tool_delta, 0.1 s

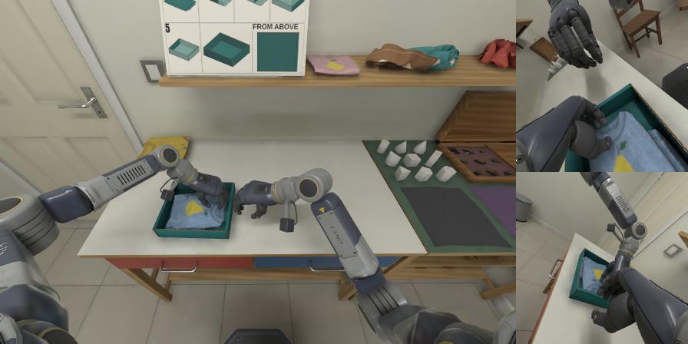R -32 517 331, -23 97 8, -92 -25 30, 27, tips 14 26 124, 21 68 125, 4 68 126, -12 69 122, -27 70 109. L -155 591 410, -1 100 0, -100 -1 -2, 22, tips 15 -29 124, 21 -65 126, 4 -66 125, -13 -66 122, -27 -68 109. Base. Head 0 46. Camera 1445, 0 72 70, 100 0 0

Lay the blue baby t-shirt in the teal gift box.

R500500500500500500501t500501500i500500500m500500500r500500500l500499500 L501499509500500500501t500501500i500500500m500500500r500500500l500500500 B500500500 E500499
